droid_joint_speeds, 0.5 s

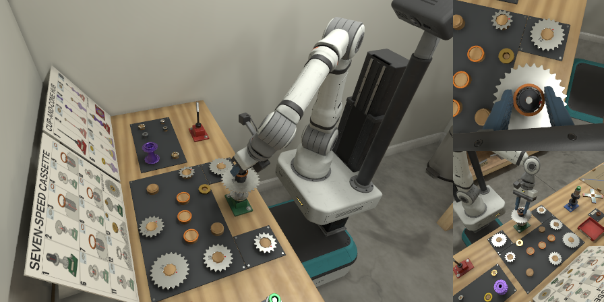R joints -34 5 108 -28 76 -67, 450 142 157, 16 -44 -88, -94 -34 0, 41. Torso joints 320. Camera 721 701 762, -28 -70 -66, -94 35 3

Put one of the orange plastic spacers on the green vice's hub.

[0.00, 0.01, 0.03, -0.01, -0.04, 0.02, 0.71, 0.000]
